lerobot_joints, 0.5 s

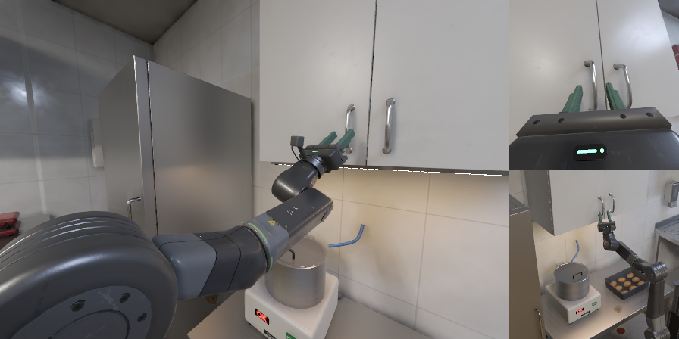R joints 95 17 67 -155 37 -32, 7 -607 1488, -32 -72 62, -91 40 0, 44. Torso joints 334. Camera -113 -73 1440, 63 -77 -10, -77 -63 0
{"j1.pos": 95.2, "j2.pos": 17.3, "j3.pos": 67.2, "j4.pos": -155.3, "j5.pos": 36.7, "j6.pos": -32.1, "grip.pos": 40, "t1.pos": 333.9}

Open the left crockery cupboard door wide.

{"j1.pos": 96.3, "j2.pos": 21.3, "j3.pos": 58.6, "j4.pos": -153.7, "j5.pos": 32.1, "j6.pos": -33.9, "grip.pos": 40, "t1.pos": 333.8}
